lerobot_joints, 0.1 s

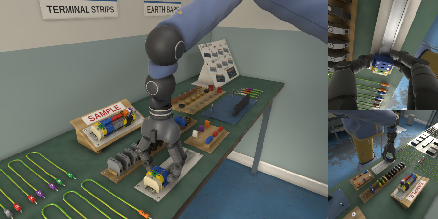R joints 114 29 -117 130 -65 7 -10, 560 -84 37, -1 0 -100, -95 -30 1, 44, tips 0 -35 177, 15 27 177, -15 37 178. Torso joints 573. Camera 203 308 473, 60 -68 -41, -75 -66 1
{"j1.pos": 114.4, "j2.pos": 28.5, "j3.pos": -117.1, "j4.pos": 130.2, "j5.pos": -65.2, "j6.pos": 7.3, "j7.pos": -9.5, "grip.pos": 29, "thumb_x.pos": 0.0, "thumb_y.pos": -34.6, "thumb_z.pos": 176.5, "index_x.pos": 15.2, "index_y.pos": 27.2, "index_z.pos": 176.7, "middle_x.pos": -15.2, "middle_y.pos": 37.3, "middle_z.pos": 178.4, "t1.pos": 573.3}

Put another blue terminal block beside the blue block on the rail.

{"j1.pos": 114.3, "j2.pos": 28.6, "j3.pos": -117.2, "j4.pos": 130.2, "j5.pos": -65.1, "j6.pos": 7.0, "j7.pos": -9.6, "grip.pos": 27, "thumb_x.pos": 0.0, "thumb_y.pos": -34.2, "thumb_z.pos": 176.5, "index_x.pos": 15.2, "index_y.pos": 27.0, "index_z.pos": 176.6, "middle_x.pos": -15.2, "middle_y.pos": 36.3, "middle_z.pos": 178.4, "t1.pos": 573.2}
